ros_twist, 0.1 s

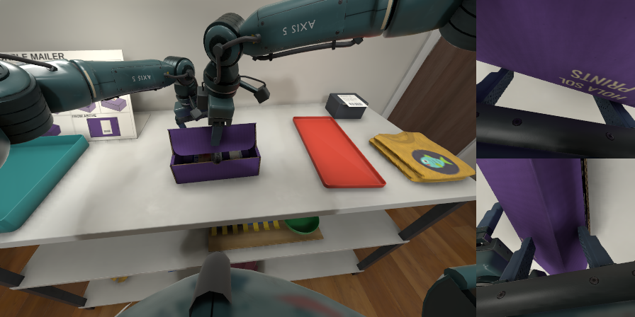R 496 12 944, 24 18 -95, -97 -3 -25, 61. L 621 47 860, 16 -19 -97, 0 98 -19, 110. Base. Head -6 42. Camera 112 -9 1191, 74 -8 -67, -10 -99 0

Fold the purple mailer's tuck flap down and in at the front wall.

right_twist: {linear: {x: 0.011, y: -0.001, z: -0.008}, angular: {x: -0.01, y: 0.11, z: -0.02}}
right_gripper: {position: 0.060}
left_twist: {linear: {x: 0.000, y: 0.000, z: 0.000}, angular: {x: 0.00, y: 0.00, z: 0.00}}
left_gripper: {position: 0.110}
cmd_vel: {linear: {x: 0.000, y: 0.000}, angular: {z: 0.00}}
head: {pan: 0.00, tilt: 0.00}
